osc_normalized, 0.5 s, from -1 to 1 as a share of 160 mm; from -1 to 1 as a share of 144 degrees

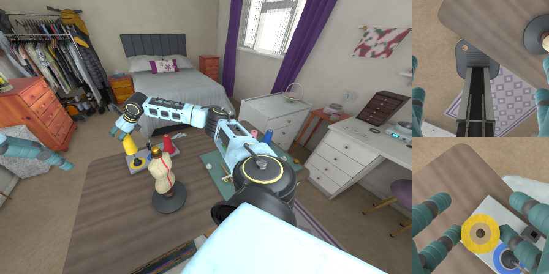R 691 -310 226, 63 16 -76, 25 -97 1, 53, tips 19 -34 131, 19 34 131, -19 25 130, -19 -25 130. L 452 -15 404, 0 0 -100, 0 -100 0, 112, tips 19 66 131, 19 -66 131, -19 -66 131, -19 66 131. Base. Head -60 39. Camera 108 -65 623, 38 -67 -64, -87 -50 1

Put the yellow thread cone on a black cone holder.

[0.001, -0.001, -0.349, 0.000, 0.001, 0.000, 0.04, 0.000, 0.000, 0.000, 0.000, 0.000, 0.000, 0.000, 0.000, 0.000, 0.000, 0.000, 0.000, 0.000, 0.000, 0.000, 0.000, 0.000, 0.000, -1.00, 0.000, 0.000, 0.000, 0.000, 0.000, 0.000, 0.000, 0.000, 0.000, 0.000, 0.000, 0.000, 0.000, 0.000, 0.000, 0.000, 0.000]
